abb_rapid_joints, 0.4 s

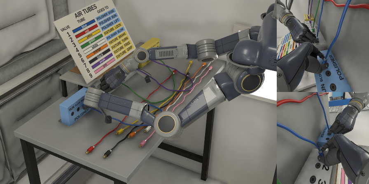R joints -12 68 -52 33 66 -36 -81, 708 148 55, 69 4 -72, -6 100 0, 5, tips 16 33 124, 16 61 126, 7 45 63, -10 43 55, -22 42 50. L joints 40 60 -51 47 94 -61 -129, 707 278 56, 76 -4 -65, 5 100 0, 5, tips 19 -33 124, 16 -61 126, 7 -45 62, -10 -43 56, -22 -42 51. Torso joints 594. Base. Camera -170 1330 933, 44 -74 -52, -87 -50 -1
T_ROB_R: MoveAbsJ [-12.1,67.5,-52.1,32.5,65.9,-36.4,-81.4], vmax, fine, tool0;
T_ROB_R: g_MoveTo 5.3;
T_ROB_R: Set_thumb [15.9,32.6,124.2];
T_ROB_R: Set_index [15.7,60.6,126.2];
T_ROB_R: Set_middle [6.9,45.1,62.9];
T_ROB_R: Set_ring [-9.7,43.5,55.3];
T_ROB_R: Set_little [-22.0,42.1,50.4];
T_ROB_L: MoveAbsJ [40.0,60.1,-51.4,46.7,94.3,-61.0,-128.8], vmax, fine, tool0;
T_ROB_L: g_MoveTo 4.8;
T_ROB_L: Set_thumb [18.6,-33.4,124.4];
T_ROB_L: Set_index [15.6,-61.2,126.5];
T_ROB_L: Set_middle [6.9,-45.1,62.3];
T_ROB_L: Set_ring [-9.9,-43.3,55.8];
T_ROB_L: Set_little [-21.9,-42.0,50.8];
Set_torso [594.1];
Set_base [0.0,0.0,0.0];

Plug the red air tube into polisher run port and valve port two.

T_ROB_R: MoveAbsJ [-12.1,67.5,-52.2,32.6,65.9,-36.4,-81.3], vmax, fine, tool0;
T_ROB_R: g_MoveTo 9.6;
T_ROB_R: Set_thumb [14.9,29.5,124.3];
T_ROB_R: Set_index [14.7,65.6,125.2];
T_ROB_R: Set_middle [7.0,42.3,69.4];
T_ROB_R: Set_ring [-9.7,39.3,61.7];
T_ROB_R: Set_little [-21.0,38.9,55.5];
T_ROB_L: MoveAbsJ [40.0,60.0,-51.4,46.8,94.3,-61.0,-128.8], vmax, fine, tool0;
T_ROB_L: g_MoveTo 10.3;
T_ROB_L: Set_thumb [15.5,-29.3,124.4];
T_ROB_L: Set_index [14.4,-65.2,125.4];
T_ROB_L: Set_middle [5.9,-44.1,68.2];
T_ROB_L: Set_ring [-9.9,-41.1,60.1];
T_ROB_L: Set_little [-21.9,-39.8,54.9];
Set_base [0.1,0.0,0.0];
